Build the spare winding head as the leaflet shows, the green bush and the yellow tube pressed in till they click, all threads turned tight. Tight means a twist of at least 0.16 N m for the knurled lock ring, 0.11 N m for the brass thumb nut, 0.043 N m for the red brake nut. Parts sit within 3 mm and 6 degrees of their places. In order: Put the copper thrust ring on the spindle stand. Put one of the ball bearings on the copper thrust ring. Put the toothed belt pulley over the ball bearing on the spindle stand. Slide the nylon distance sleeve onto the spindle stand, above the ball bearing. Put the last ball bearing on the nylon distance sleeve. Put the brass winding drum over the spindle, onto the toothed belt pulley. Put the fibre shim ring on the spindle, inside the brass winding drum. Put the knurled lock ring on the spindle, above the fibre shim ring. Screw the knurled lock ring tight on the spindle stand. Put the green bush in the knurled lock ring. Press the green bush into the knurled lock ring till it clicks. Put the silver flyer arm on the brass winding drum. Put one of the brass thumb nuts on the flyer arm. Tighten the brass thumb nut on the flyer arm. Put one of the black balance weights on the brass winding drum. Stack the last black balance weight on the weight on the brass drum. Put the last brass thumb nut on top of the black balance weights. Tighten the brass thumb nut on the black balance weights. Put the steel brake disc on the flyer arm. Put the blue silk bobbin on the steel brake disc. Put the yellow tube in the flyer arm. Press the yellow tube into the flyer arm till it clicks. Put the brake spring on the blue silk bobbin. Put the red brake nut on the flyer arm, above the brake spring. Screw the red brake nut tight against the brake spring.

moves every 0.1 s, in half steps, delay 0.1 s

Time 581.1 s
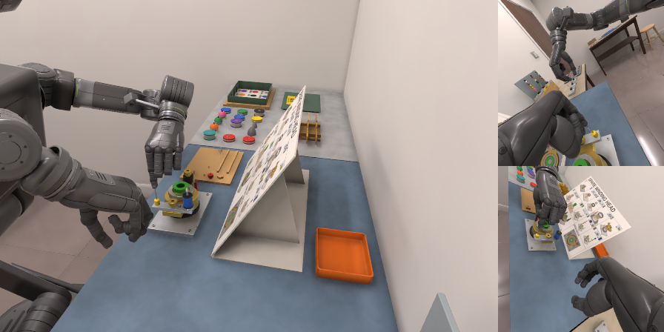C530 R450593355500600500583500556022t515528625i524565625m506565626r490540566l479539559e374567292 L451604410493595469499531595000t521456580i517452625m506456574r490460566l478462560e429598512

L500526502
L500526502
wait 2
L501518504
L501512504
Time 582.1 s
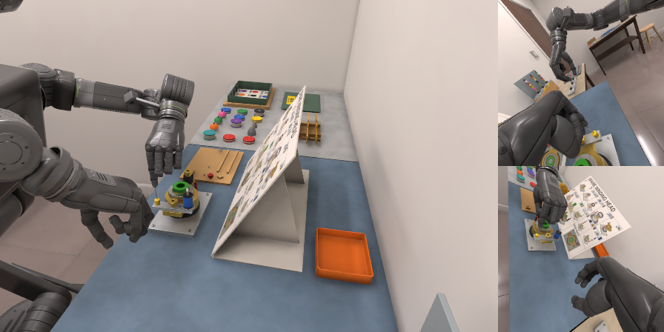C530 R450594355499600501583500556022t515528625i524565625m506565626r490540566l479539559e374567292 L451603410493595470499530595000t521456580i517452625m506456574r490460566l478462560e429597512

L496472501
L496478503e506482499
L498488502
hold
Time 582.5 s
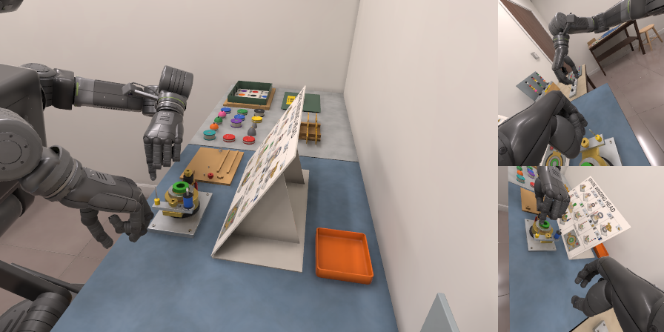C530 R450593355500600500583500556022t515528625i524565625m506565626r490540566l479539559e374567292 L451598410493595470499530595000t521456580i517452625m506456574r490460566l478462560e430594512

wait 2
Lt500500502i500497501
Lt499502517i498483503
Lt497519538i498463503
Lt495547540i499452499
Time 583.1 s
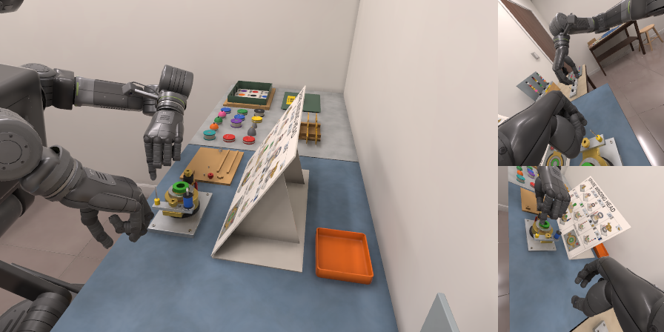C530 R450593355500600501583500556022t515528625i524565625m506565626r490540566l479539559e374567292 L451598410493595470499530595000t521456586i517447626m506456574r490460566l478462560e431593512

Lt496552523i500458495l501499499
Lt497535504i500475495
Lt499516497
hold
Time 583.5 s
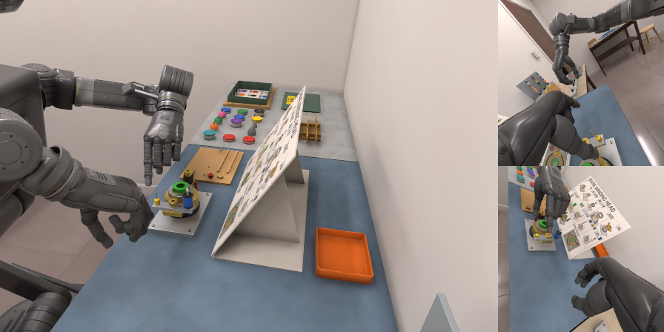C530 R450593355500600501583500556022t515528625i524565625m506565626r490540566l479539559e374567292 L451598410493595470499530595064t516506625i515399625m506456574r490460566l479461559e431593512

hold
hold
L503492514502500500500t500490502i500505502
L507486529504498499500t500484502i500511502
L513492550504494497500t500485501i500511501
